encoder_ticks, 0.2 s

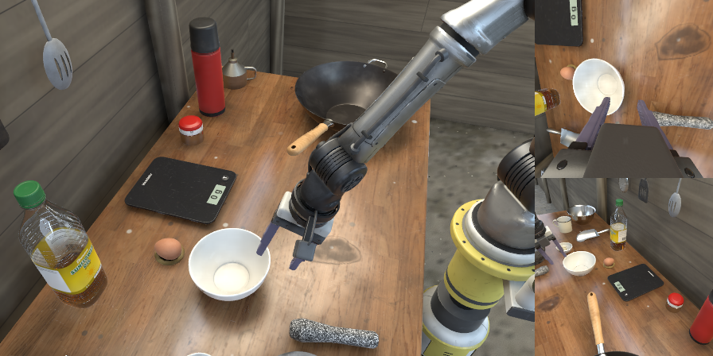R joints -29 4 34 106 -25 22 142, 376 169 118, 32 0 -95, -95 0 -32, 50. Camera 272 574 707, 21 -69 -70, -96 -29 0
1712,2094,2437,3248,1763,2299,3660,50

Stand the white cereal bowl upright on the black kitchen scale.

1719,2128,2476,3213,1718,2261,3703,50
